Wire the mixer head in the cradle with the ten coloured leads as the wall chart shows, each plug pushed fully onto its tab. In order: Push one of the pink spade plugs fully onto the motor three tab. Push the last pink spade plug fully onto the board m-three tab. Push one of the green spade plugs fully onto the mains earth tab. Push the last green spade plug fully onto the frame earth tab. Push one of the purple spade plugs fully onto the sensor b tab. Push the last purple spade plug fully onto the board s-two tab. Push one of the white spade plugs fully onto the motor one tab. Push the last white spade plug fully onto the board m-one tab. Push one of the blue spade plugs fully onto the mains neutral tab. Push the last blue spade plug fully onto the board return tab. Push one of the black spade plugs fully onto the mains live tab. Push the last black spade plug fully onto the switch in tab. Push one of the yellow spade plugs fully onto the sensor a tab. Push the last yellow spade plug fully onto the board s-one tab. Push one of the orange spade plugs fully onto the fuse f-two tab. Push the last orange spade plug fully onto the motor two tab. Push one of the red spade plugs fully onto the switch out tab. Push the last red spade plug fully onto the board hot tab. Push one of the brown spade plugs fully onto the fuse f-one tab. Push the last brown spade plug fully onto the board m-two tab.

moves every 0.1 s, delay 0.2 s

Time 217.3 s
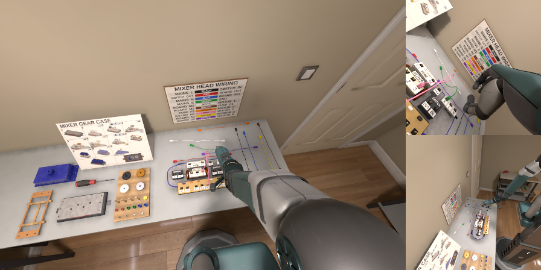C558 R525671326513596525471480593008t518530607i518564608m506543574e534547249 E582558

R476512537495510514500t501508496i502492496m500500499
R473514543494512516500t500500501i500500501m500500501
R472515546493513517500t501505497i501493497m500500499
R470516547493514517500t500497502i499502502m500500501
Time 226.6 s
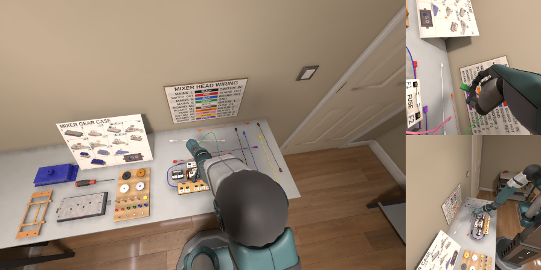C558 R497678345521583552431475568000t520544607i522555608m507546562e520562261 E582558

R501500494503496495500
R500500497502498497500m500499501
R500500499
hold
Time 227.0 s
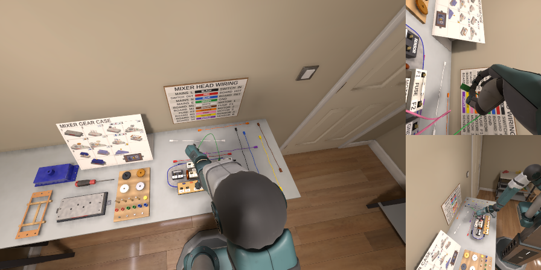C558 R497678341526575561422478559000t520544607i522555608m507546562e519562260 E582558

hold
B503500502
B512500508
B524500516
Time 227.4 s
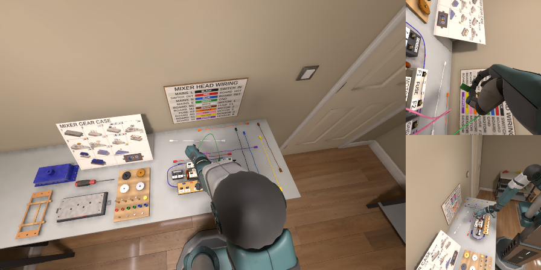C558 R497678341526574562422479558000t520544607i522555608m507545563e519562260 E582558

B537501525
B547501532
R500500500 B555502537
B561502541
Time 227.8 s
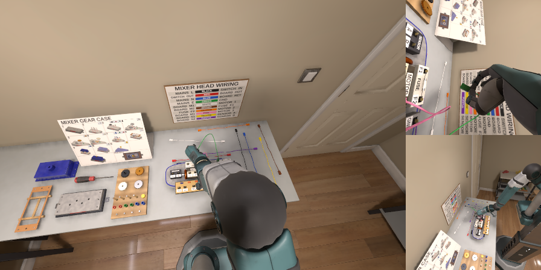C558 R498678341526574562422479559000t520544607i522555608m507545563e520562260 E582558

B565503543
B565503543
B561502541
B556502536
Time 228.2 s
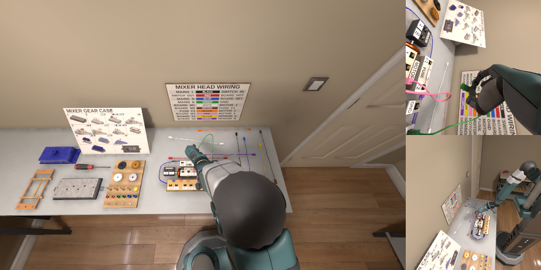C558 R497678341526574562422479558000t520544607i522555608m507545563e519562260 E582558

B549502532
B538501526
B526501516
R499500500 B513500509
